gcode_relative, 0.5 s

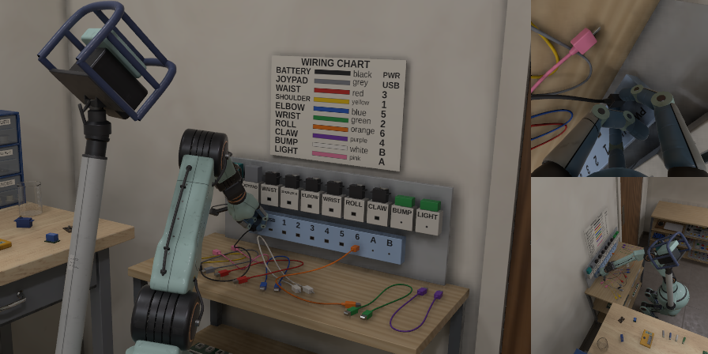R 646 213 71, 64 -1 -77, 77 -2 64, 20, tips 0 29 102, 13 1 141, -13 -2 141. Base. Camera -942 -800 652, 83 51 -22, 53 -85 1

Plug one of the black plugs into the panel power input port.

G91 G1 X0.0 Y0.0 Z0.0 A0.0 B0.0 C0.0 S35.4
M100 (thumb) 0.0 0.4 0.4
M100 (index) 26.6 8.7 4.1
M100 (middle) -30.4 8.7 7.0
